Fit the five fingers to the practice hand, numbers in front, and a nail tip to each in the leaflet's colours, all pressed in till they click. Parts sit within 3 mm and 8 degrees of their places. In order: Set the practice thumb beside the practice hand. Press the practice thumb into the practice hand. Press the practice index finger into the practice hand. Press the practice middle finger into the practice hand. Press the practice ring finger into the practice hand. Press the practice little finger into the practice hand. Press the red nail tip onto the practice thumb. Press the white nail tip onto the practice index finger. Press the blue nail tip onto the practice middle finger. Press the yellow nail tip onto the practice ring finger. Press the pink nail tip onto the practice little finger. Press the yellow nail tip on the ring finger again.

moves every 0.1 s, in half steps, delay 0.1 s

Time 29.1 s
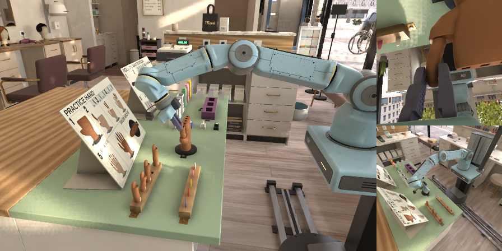C523 R496594464556582492513500599016e546533471

hold
R499508503
R499498503
R499496503
hold
hold
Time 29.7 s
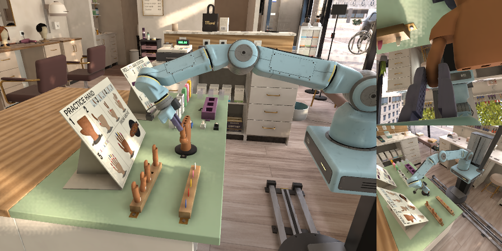C523 R496595464556582492513501599016e547533471

R498498501
R498500501502500499510
hold
hold
hold
hold
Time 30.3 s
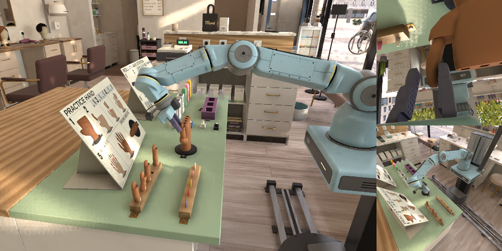C523 R496595464556582492513500599026e546533470

hold
R499496503
R498490505
R496480504
R489470501
R481460489496494504500
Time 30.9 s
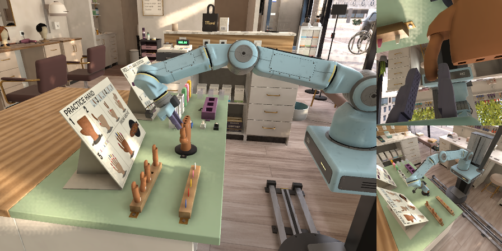C523 R495591465556582492513500599026e546533470

R472456476494488510500
R469464464489482514500
R467478456485478519500
R472490456484474521500
R473494455484474521500
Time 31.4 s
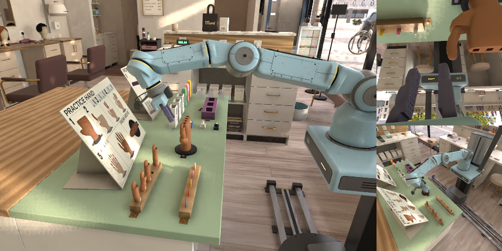C523 R487583457546588492497511599026e545533462

R475500454484474521500
R476504456484474521500
R480504459484474521500
R480506459482474522500e506486517
R481506461482474522500
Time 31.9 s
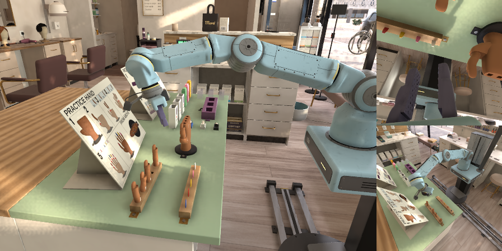C523 R481583444531594488469522593026e546528461

R481506462484474521500
R482508460485474523500
R483508461482476522500
R482508464482476522500
R483510461484474521500
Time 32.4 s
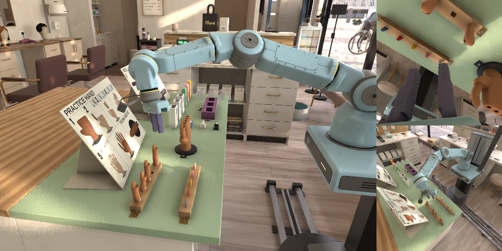C523 R476585434514596478443526578026e547526465

R485512461484474521500
R483512461482474522500
R483512461482474522500
R485512461484474521500
R486512458484474521500
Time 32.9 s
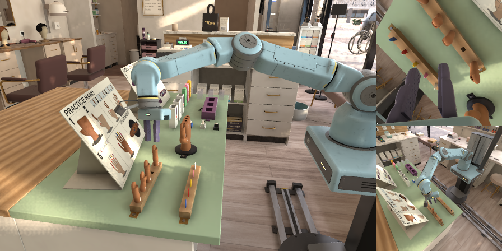C523 R471589422501593463419522554026e547529468

R484514459484474521500e495530509
R486516458484474521500
R486516458484476521500
R485518452484474521500
R482522451484474521500
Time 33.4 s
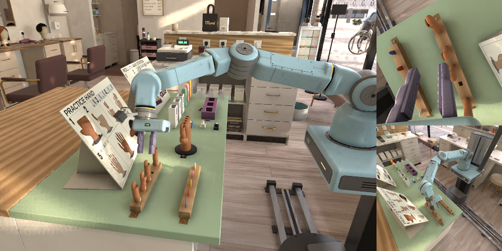C523 R467593410493586449405510529026e545538468

R483528448486476520500
R484534445486480518500
R486536453492488511500
R491534469
R497520486
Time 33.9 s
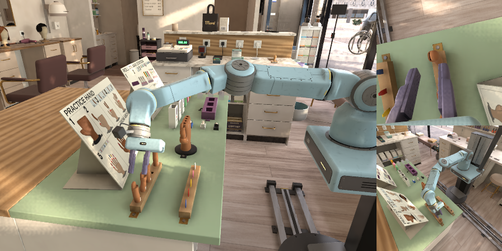C523 R463601397491580440401500515026e543549459

hold
hold
hold
R497514495
R496528487
R497538481
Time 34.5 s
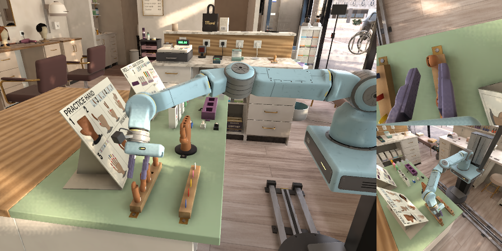C523 R463604396491580440401500515026e542552456

R497538481
R498528487498500501500
R502518490
R503506496
R505502497
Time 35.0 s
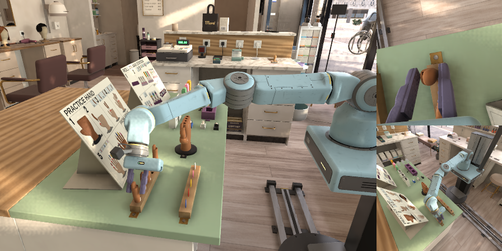C523 R463612392491579440401500515026e542556453

hold
hold
hold
R500500500500500500473
hold
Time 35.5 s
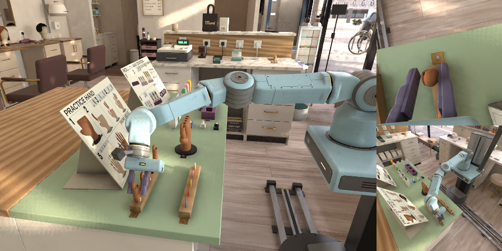C523 R463612392491579440401500515026e542556454

hold
hold
hold
hold
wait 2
R499494498
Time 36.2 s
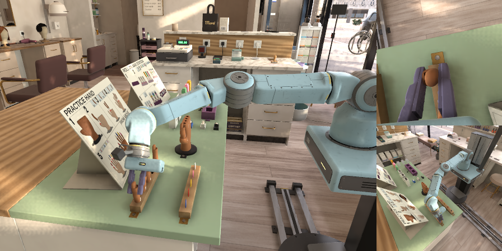C523 R463612392491579440401500515017e542556454

R499486498
R500474500e499490507
R501466502
R504454513
R511440526
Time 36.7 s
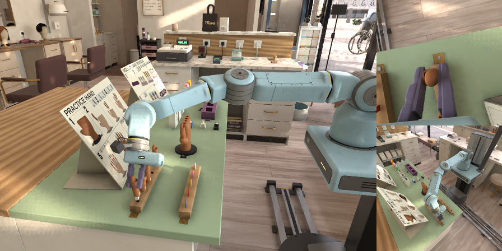C523 R464606392491579440401500515017e542553455

R519434548
R527436565
R533444575e524448589
R533448580e527456587
R534452582e532462582
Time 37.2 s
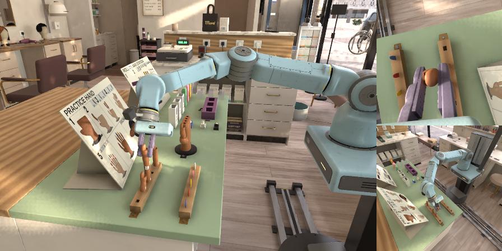C523 R470589408490579440401499515017e546538474

R534454583
R535458585
R534460583
R535464585
R535466585e545476565
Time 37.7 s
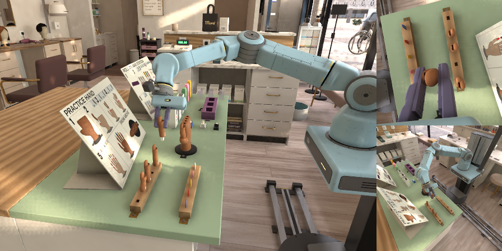C523 R480577431490579440401499515017e557527495

R537470589e547482564
R537476589e547484559
R538484591e548486557
R535494590e548490552
R534514582e542506549
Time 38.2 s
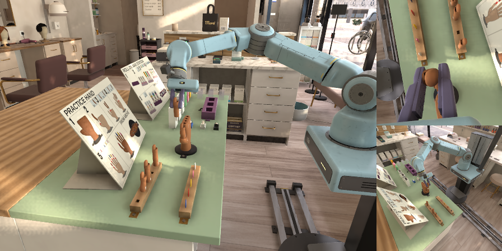C523 R490571456491579440401499515017e570522512

R529532568
R518538545
R507532519
R502520504
hold
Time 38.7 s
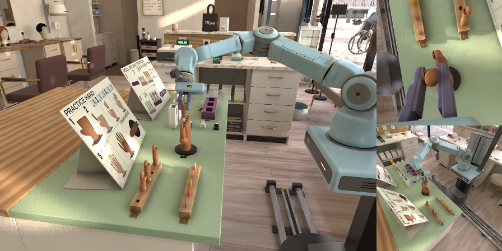C523 R495578468491579440401500514017e578525521

hold
hold
R500502500499500498500
R500506500
R500508500497500499500
R498508501
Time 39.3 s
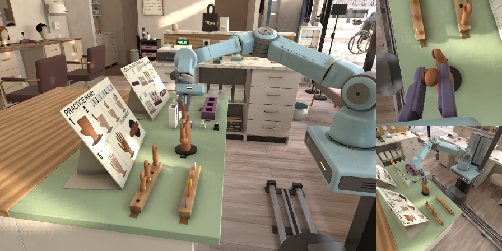C523 R495580468492579439401501515017e577526521

R501506502500500500500
R504504498
R502506499
R500508500
hold
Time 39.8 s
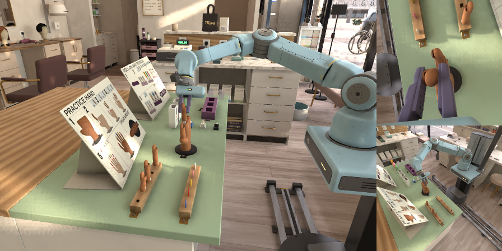C523 R495582469491579439401501515017e577527522

hold
R500500500
hold
R500502500
R500508500
R500514500
R500516500
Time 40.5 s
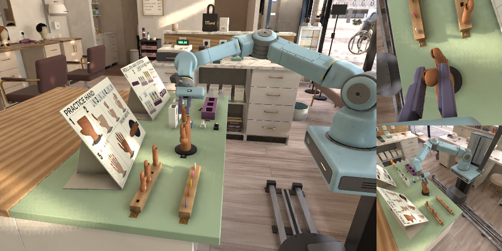C523 R495583469492579439401501515017e577528522

R500516500
R500516500
R500514500
R500504500
R500496500e501502502
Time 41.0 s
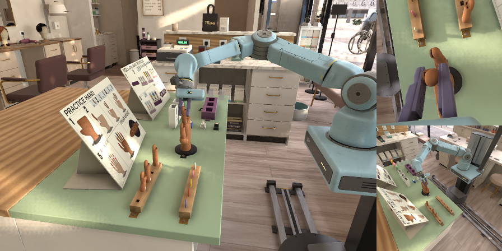C523 R495584469491579439401500515017e577528522

R500494500
hold
hold
R500496500
R500498500500500500510
R500498500500500500509
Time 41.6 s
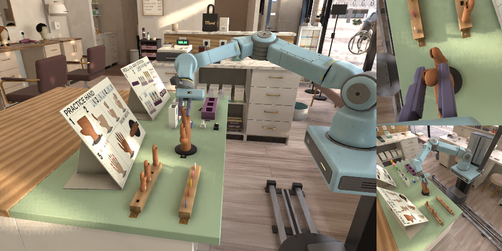C523 R495584469491579439401500515017e577529522

hold
hold
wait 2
R500496500
R498490501
R496480502
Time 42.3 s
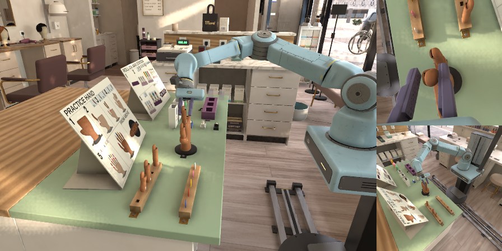C523 R495583468491579439401500515026e577528522

R496472502
R498462501
R497456499
R488454488
R473460478e478488473
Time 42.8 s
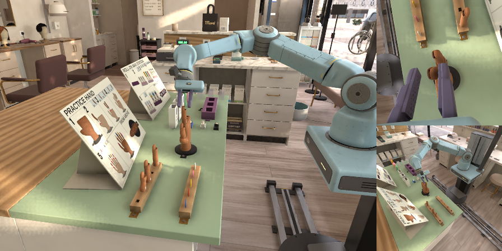C523 R494573468491579439401500515026e577522519

R455480462502500499500e459504458
R442508451504500498500e443518443
R438536446504500500500e439532441
R441554449
R449572456504502500500
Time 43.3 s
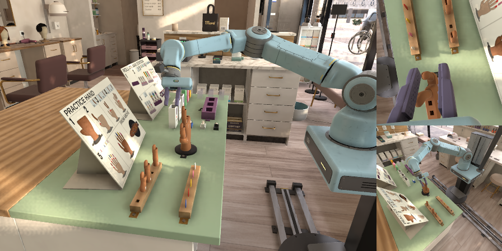C523 R482572458492580441401501514026e565525508

R457580463
R466582468503500501500
R476582474503500501500
R486566480e482546482
R493544486e492536493
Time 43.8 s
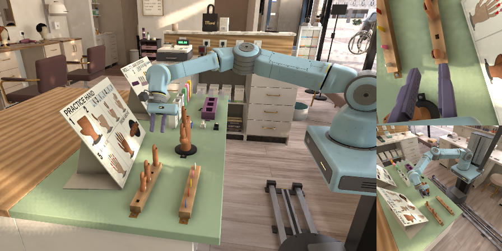C523 R471594448492582443401501515026e554539495

R497522495e496516497
hold
hold
hold
R499514494
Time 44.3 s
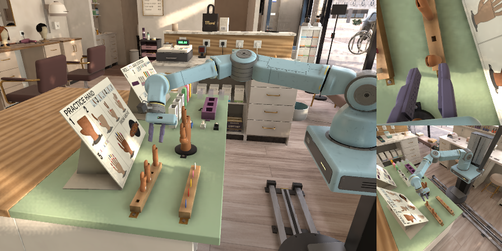C523 R470600446492582443401500515026e553544494

R498530487
R498538483
R500538482
R502528486
R503520492
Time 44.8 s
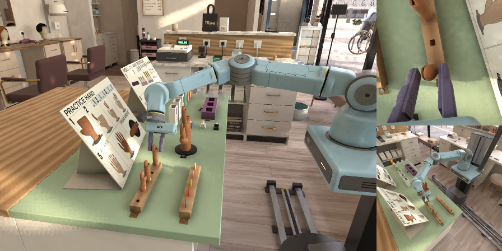C523 R470609442492582443401500515026e551549492

R503508496
R504502498
hold
hold
R500500500500500500474
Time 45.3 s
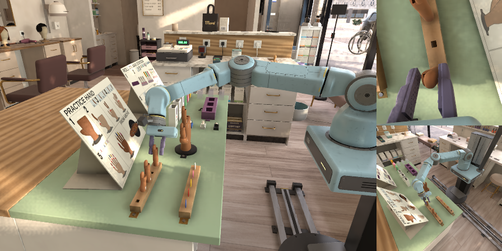C523 R471610442492582443401500515026e552549493

hold
hold
hold
hold
hold
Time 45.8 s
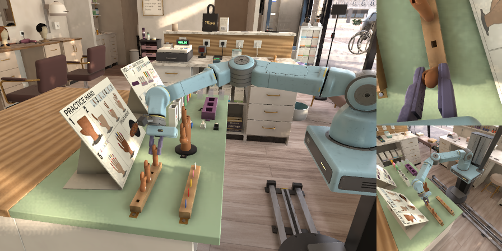C523 R471610442492582443401500515017e552549493

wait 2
R500494500
R500486500
R500476500
R501466502
R503446510e507472510
R506426521
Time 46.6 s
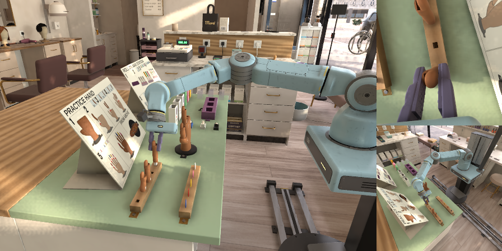C523 R471605442492582443401500515017e552545493

R512414534
R517410543
R520414550
R526418556e533452535
R534424564e541454542
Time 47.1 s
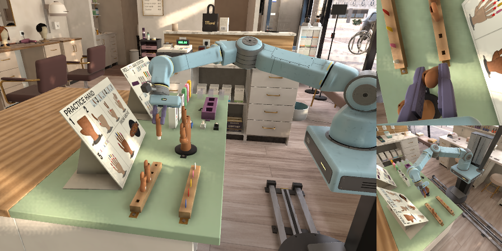C523 R475582451491582443401500515017e558531499

R541436569e545458547
R550456574e553464554
R559478574e559476560
R562508563
R557534543
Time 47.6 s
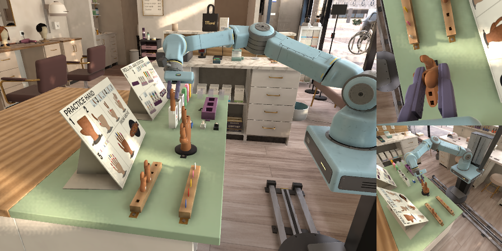C523 R487568471491582443401500515017e572521514

R541542520
R522536505
R508522498
R503508501
hold
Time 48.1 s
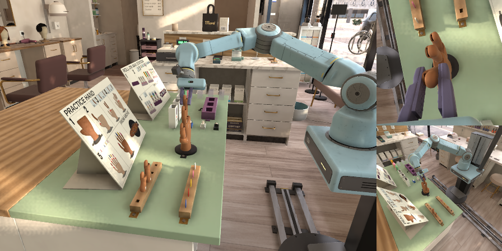C523 R497576476491582443401500515017e580522522

hold
R500502500
R500506500501500497500
R497510499
R497510499
R501506502
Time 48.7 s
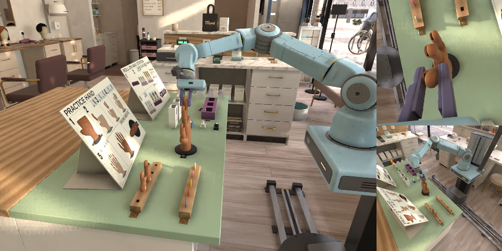C523 R496577476493582443401501515017e579522522

R503504501
R502506499
R500508500
hold
hold
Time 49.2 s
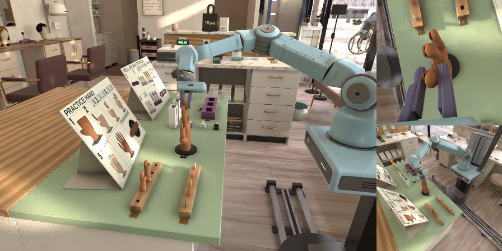C523 R497579476492582443401501515017e579523522

hold
R500506500
R500514500
R500518500
R500516500e498516505
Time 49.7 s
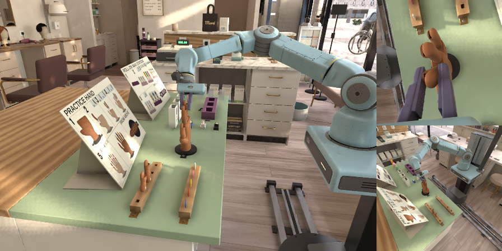C523 R497581476492582443401501515017e579524522

R500516500
R500514500
R500504500
R500496500
R500494500
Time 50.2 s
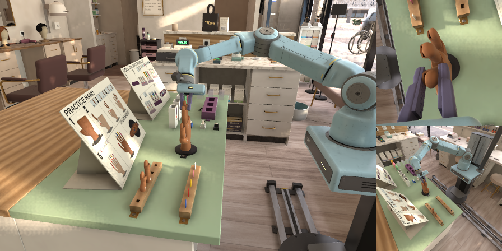C523 R497581476492582443401501515017e579525523

hold
hold
R500496500
R501498502500500500510
R501500502500500500509
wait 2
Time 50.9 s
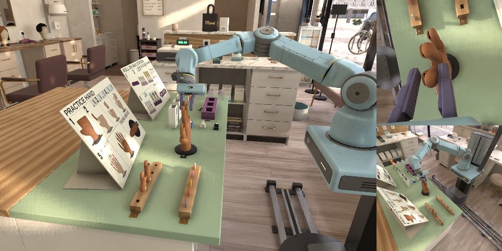C523 R496581476492582443401500515026e579525523

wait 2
R498496501
R498490501
R497480499
R497472499
R498462501
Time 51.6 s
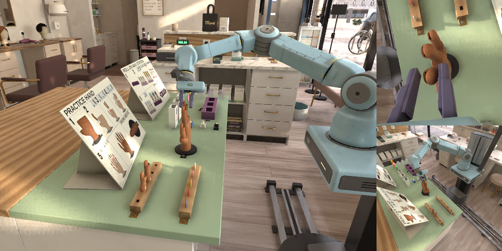C523 R496577476492582443401501515026e579523522

R497456499
R491454487
R482456469e481486476
R468474444e467498465
R457498427e453508454
